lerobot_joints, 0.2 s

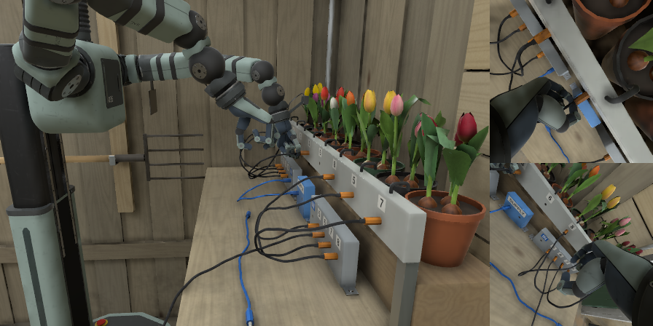R joints 140 53 40 121 50 13 -31, 494 -268 1038, 2 0 -100, 100 0 2, 12, tips 14 22 90, 14 57 91, 5 36 62, -8 34 55. L joints 96 5 72 50 59 -13 69, 644 2 960, 37 -74 -57, 4 -59 80, 0, tips 13 -33 89, 16 -46 92, 6 -37 53, -8 -34 49. Torso joints 774. Base. Camera 429 -961 1198, 5 96 -26, 100 -6 -1
{"right_j1.pos": 139.8, "right_j2.pos": 53.1, "right_j3.pos": 39.7, "right_j4.pos": 120.6, "right_j5.pos": 50.4, "right_j6.pos": 12.8, "right_j7.pos": -30.6, "right_grip.pos": 15, "right_thumb_x.pos": 14.2, "right_thumb_y.pos": 21.8, "right_thumb_z.pos": 90.4, "right_index_x.pos": 14.2, "right_index_y.pos": 57.4, "right_index_z.pos": 91.4, "right_middle_x.pos": 4.8, "right_middle_y.pos": 36.3, "right_middle_z.pos": 62.0, "right_ring_x.pos": -8.4, "right_ring_y.pos": 33.9, "right_ring_z.pos": 55.0, "left_j1.pos": 95.9, "left_j2.pos": 4.5, "left_j3.pos": 72.0, "left_j4.pos": 50.5, "left_j5.pos": 58.9, "left_j6.pos": -12.8, "left_j7.pos": 69.0, "left_grip.pos": 0, "left_thumb_x.pos": 13.0, "left_thumb_y.pos": -32.9, "left_thumb_z.pos": 89.4, "left_index_x.pos": 15.5, "left_index_y.pos": -46.3, "left_index_z.pos": 91.7, "left_middle_x.pos": 5.8, "left_middle_y.pos": -36.8, "left_middle_z.pos": 53.5, "left_ring_x.pos": -8.2, "left_ring_y.pos": -33.8, "left_ring_z.pos": 48.5, "t1.pos": 773.8, "forward.pos": 0.0, "left.pos": 0.0, "turn_left.pos": 0.0}

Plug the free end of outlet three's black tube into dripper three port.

{"right_j1.pos": 136.3, "right_j2.pos": 50.0, "right_j3.pos": 40.8, "right_j4.pos": 121.3, "right_j5.pos": 48.2, "right_j6.pos": 14.7, "right_j7.pos": -25.1, "right_grip.pos": 15, "right_thumb_x.pos": 14.1, "right_thumb_y.pos": 21.2, "right_thumb_z.pos": 90.2, "right_index_x.pos": 13.9, "right_index_y.pos": 57.0, "right_index_z.pos": 91.4, "right_middle_x.pos": 4.8, "right_middle_y.pos": 36.4, "right_middle_z.pos": 62.2, "right_ring_x.pos": -8.4, "right_ring_y.pos": 33.8, "right_ring_z.pos": 55.1, "left_j1.pos": 96.0, "left_j2.pos": 3.5, "left_j3.pos": 71.3, "left_j4.pos": 47.6, "left_j5.pos": 58.0, "left_j6.pos": -13.5, "left_j7.pos": 68.0, "left_grip.pos": 0, "left_thumb_x.pos": 16.0, "left_thumb_y.pos": -37.9, "left_thumb_z.pos": 85.4, "left_index_x.pos": 17.5, "left_index_y.pos": -39.3, "left_index_z.pos": 86.7, "left_middle_x.pos": 5.8, "left_middle_y.pos": -36.8, "left_middle_z.pos": 56.5, "left_ring_x.pos": -8.2, "left_ring_y.pos": -33.8, "left_ring_z.pos": 51.5, "t1.pos": 774.1, "forward.pos": 0.3, "left.pos": 0.0, "turn_left.pos": 0.0}
